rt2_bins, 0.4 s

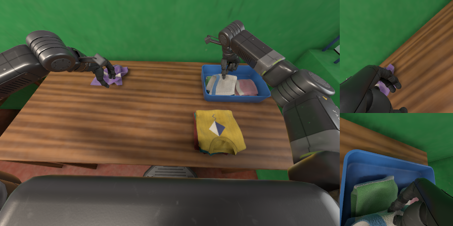R 591 -277 103, -39 0 -92, 71 -63 -30, 0, tips 4 35 123, 23 44 123, 7 52 127, -11 43 56, -22 42 51. L 455 273 190, 0 0 -100, -99 11 0, 37, tips 15 -21 124, 24 -73 125, 6 -73 125, -10 -40 66, -22 -39 60. Base. Camera 81 3 566, 50 1 -87, 2 -100 0

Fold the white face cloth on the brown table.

0 130 128 126 128 129 128 255 128 128 128 128 128 128 128 128 128 128 128 128 128 128 128 128 128 128 128 128 128 156 128 128 128 128 128 128 128 128 128 128 128 128 128 128 128 128 128 128
